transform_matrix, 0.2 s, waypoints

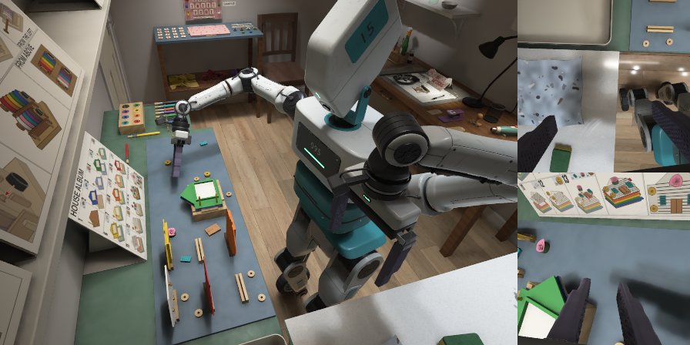R 479 -414 76, 37 53 -76, -1 -82 -58, 36. L 287 334 403, 0 0 -100, 0 -100 0, 128. Base. Camera 634 570 912, -36 -67 -65, -89 45 3
right matrix: 0.931 -0.012 0.365 0.479 -0.220 -0.817 0.532 -0.414 0.292 -0.576 -0.764 0.076; gripper: 0.036
left matrix: 1.000 0.000 0.000 0.287 0.000 -1.000 0.000 0.334 0.000 0.000 -1.000 0.403; gripper: 0.128
base: 0.000 0.000 0.000

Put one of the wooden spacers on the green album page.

right matrix: 0.958 0.036 0.283 0.467 -0.104 -0.879 0.465 -0.417 0.266 -0.475 -0.839 0.071
left matrix: 1.000 0.000 0.001 0.287 0.000 -1.000 0.000 0.334 0.001 0.000 -1.000 0.403
